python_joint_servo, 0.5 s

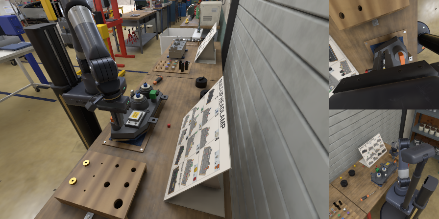R joints 46 33 92 -1 55 46, 359 -311 999, 0 -1 -100, -100 2 0, 8. Torso joints 561. Base. Camera 649 -701 1417, -20 76 -63, 97 23 -3
arm.servo_j([0.801, 0.571, 1.607, -0.011, 0.958, 0.800])
arm.gripper.move(0.008)
torso.move(0.561)
base.move(0.000, 0.000, 0.000)

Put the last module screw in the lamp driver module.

arm.servo_j([0.536, 0.405, 1.772, -0.005, 0.965, 1.061])
arm.gripper.move(0.000)
